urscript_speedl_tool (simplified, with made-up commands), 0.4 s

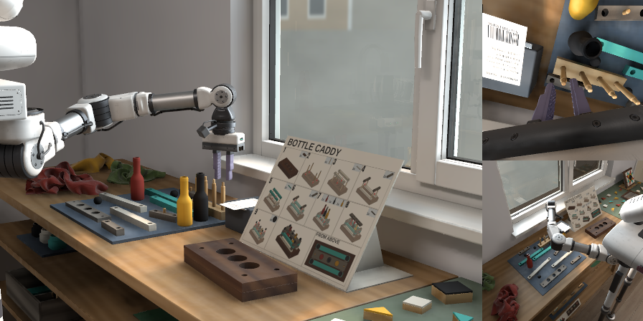R -51 405 1976, -1 100 0, -90 -1 45, 24. Base. Camera 538, 0 18 98, 100 0 0

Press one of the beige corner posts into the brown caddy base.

speedl(in_tool([-0.001, 0.002, 0.040, 0.00, 0.00, 0.00]), a=5)
rq_move(198)
set_base([0.000, 0.000, 0.000])
